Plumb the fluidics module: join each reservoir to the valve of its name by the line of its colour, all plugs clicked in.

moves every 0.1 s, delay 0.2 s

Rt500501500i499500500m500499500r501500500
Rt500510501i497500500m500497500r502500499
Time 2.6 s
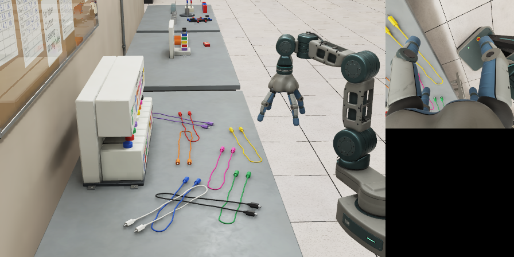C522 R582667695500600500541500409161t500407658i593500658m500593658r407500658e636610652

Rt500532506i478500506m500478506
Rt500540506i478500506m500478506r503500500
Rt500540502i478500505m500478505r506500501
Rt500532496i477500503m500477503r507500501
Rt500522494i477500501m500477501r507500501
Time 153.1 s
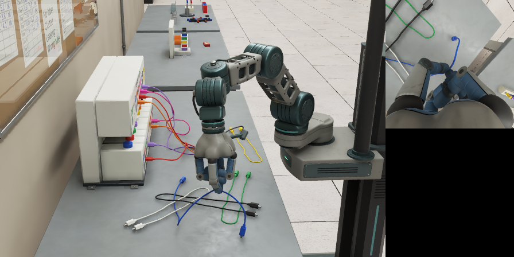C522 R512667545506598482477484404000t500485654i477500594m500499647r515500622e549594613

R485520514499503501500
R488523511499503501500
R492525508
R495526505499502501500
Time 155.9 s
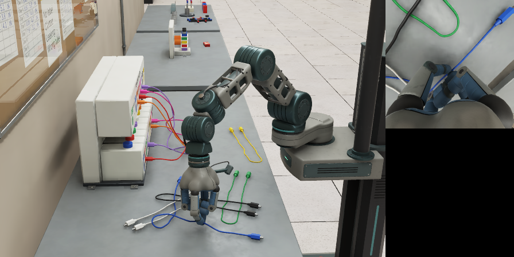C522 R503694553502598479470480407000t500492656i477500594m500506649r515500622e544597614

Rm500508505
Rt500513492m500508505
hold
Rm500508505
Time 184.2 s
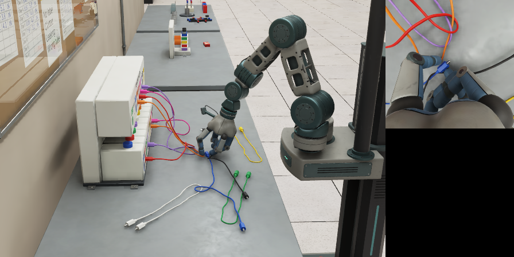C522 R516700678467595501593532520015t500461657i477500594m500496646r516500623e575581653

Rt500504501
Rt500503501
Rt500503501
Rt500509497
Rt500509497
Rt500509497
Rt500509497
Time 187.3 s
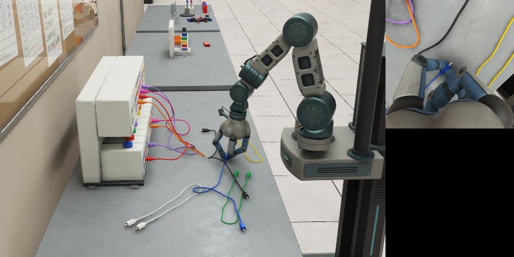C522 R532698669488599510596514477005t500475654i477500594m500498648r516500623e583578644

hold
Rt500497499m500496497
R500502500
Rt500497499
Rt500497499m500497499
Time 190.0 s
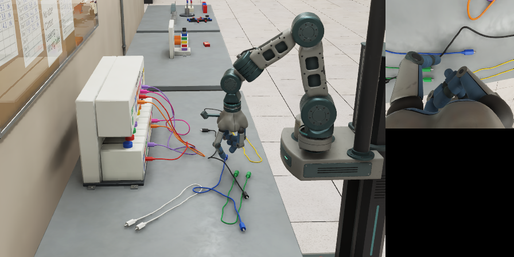C522 R533686651506600507573491568018t500459657i477500594m500496647r516500622e586578638

R499499476493460491500
R500499476492461491500
R501498476492461491500
R500499475491461491500
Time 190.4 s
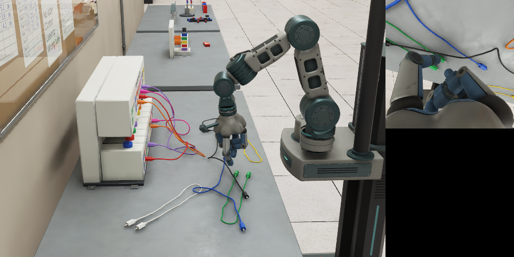C522 R533685640517598505520492598018t500459657i477500594m500496647r516500622e581579636

R499499475489462491500
R500499476488462491500
R500499476487462492500e486507494
R500499475486462492500
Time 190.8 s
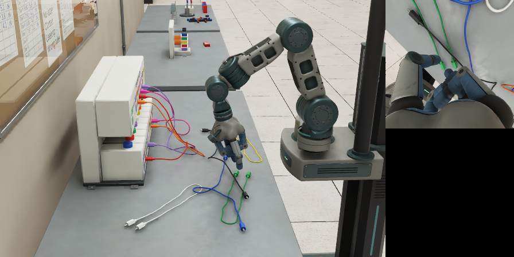C522 R533684629528596503463508592018t500459657i477500594m500496647r516500622e575581634

R501499475485463492500
R500499476484463492500
R499499476483464492500
R500499475482464492500
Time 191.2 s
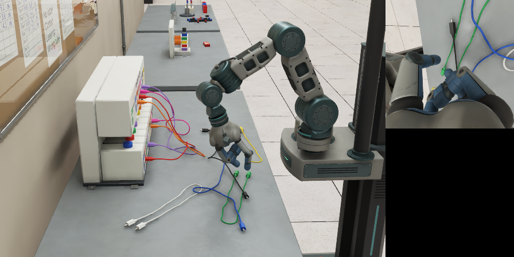C522 R534684618538593501422531554018t500459657i477500594m500496647r516500622e568584632

R500499476481465493500
R500501477481467493500
R500506481483473494500
R500510486487481496500
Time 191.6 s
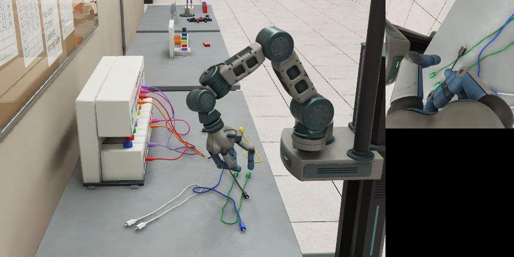C522 R534683608547588500412547497018t500459657i477500594m500496647r516500622e558587630

R500513493493490498500
R501512498
R500508500
R500504501
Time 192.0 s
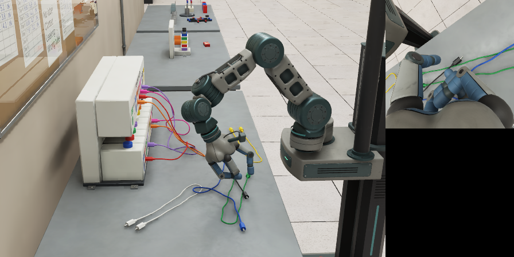C522 R534688604551586499417549475018t500459657i477500594m500496647r516500622e553591628

hold
R500500500
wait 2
Rt500512500
hold
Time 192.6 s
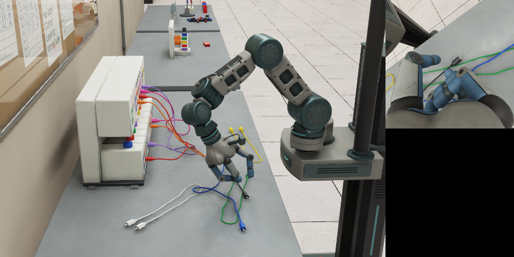C522 R534689604551586498416549476018t500459657i477500594m500496647r516500622e553591628

Rt500510500
hold
hold
hold
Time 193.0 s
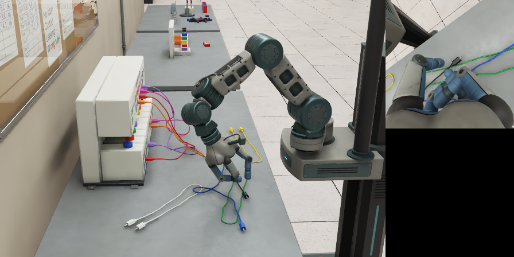C522 R534689604551586498416549476006t500471657i477500594m500496647r516500622e553591628

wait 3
R498500497499500502500
R496501493498500505500e510500496
R493503487498500509500
R491504484498500512500
R491507486498499511500
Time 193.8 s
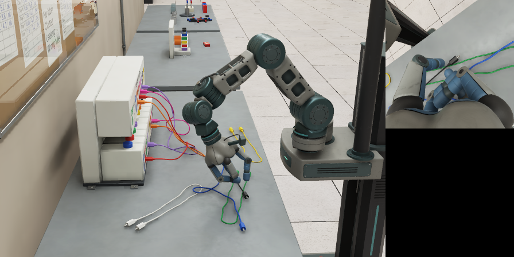C522 R532690601545589497413543475006t500471657i477500594m500496647r516500622e556591626

R493510490498499508500
R497513494499500505500
R499513498
R500510500
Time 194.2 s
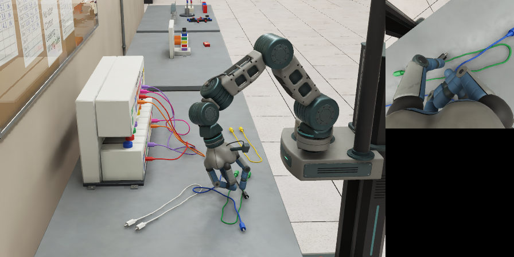C522 R529694596534594495409531474006t500471657i477500594m500496647r516500622e559591624

R500506500
R500503500
R501501500
R505500501500501500500
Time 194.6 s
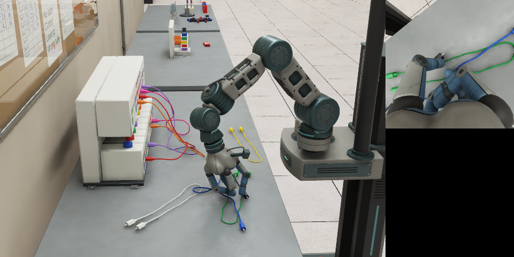C522 R529697596533594495409531474006t500471657i477500594m500496647r516500622e558592623

R509499502500502500500
R512499503
R514500503
R514500503
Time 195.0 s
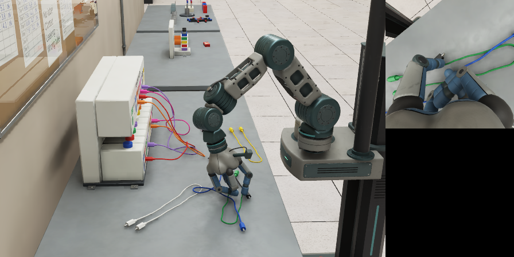C522 R532697597533594494408531475006t500471657i477500594m500496647r516500622e561590623

R511499503
R507495502
R502490501501499499500
R502488504502496496500
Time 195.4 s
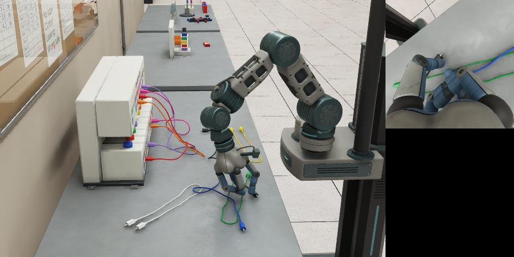C522 R537696598533594494408530475006t500471657i477500594m500496647r516500622e565588624

R503489508503493493500
R504490511503490490500
R505492512503488489500
R505494511502490491500
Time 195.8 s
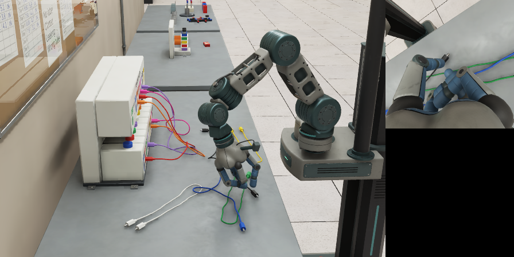C522 R538691601542591501414540468006t500471657i477500594m500496647r516500622e563588624

R504495508502494493500
R503497505501497496500
R501499503
R501499501
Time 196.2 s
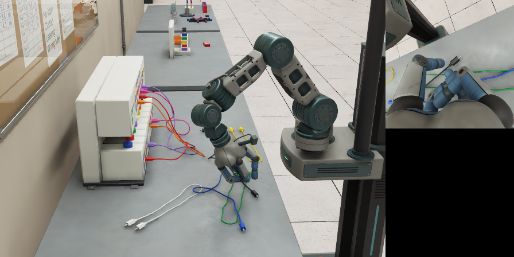C522 R540689604550586508422549460006t500471657i477500594m500496647r516500622e559590624

hold
hold
R500505501i500500503r503500495
R500510502
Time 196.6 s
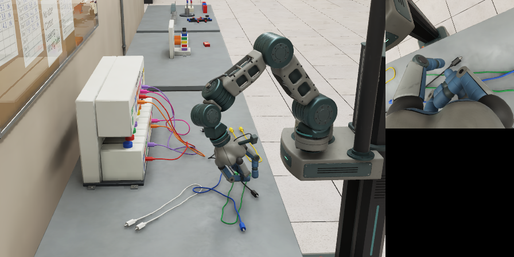C522 R541689605550586508422549460006t500471657i477500594m500496647r516500622e559590624

R500516502
R501519502
R501518501
R500514500
